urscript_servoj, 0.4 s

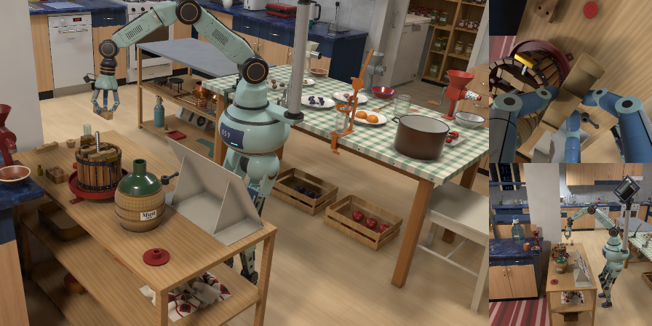R joints 32 42 79 15 50 138, 553 -293 292, 19 8 -98, -98 0 -19, 26, tips 0 -24 147, 15 13 145, -15 13 144. Torso joints 321. Base. Camera 1536 1377 1021, -67 -60 -44, -69 72 8
servoj([0.5544, 0.7401, 1.3749, 0.2699, 0.8690, 2.4155])
rq_move(208)
set_thumb([0.000, -0.024, 0.147])
set_index([0.015, 0.013, 0.145])
set_middle([-0.015, 0.013, 0.144])
set_torso([0.321])
set_base([0.000, 0.000, 0.0000])

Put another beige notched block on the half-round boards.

servoj([0.4262, 0.8090, 1.1118, 0.2311, 0.9948, 2.6143])
rq_move(235)
set_thumb([0.000, -0.013, 0.143])
set_index([0.010, 0.005, 0.141])
set_middle([-0.011, 0.006, 0.141])
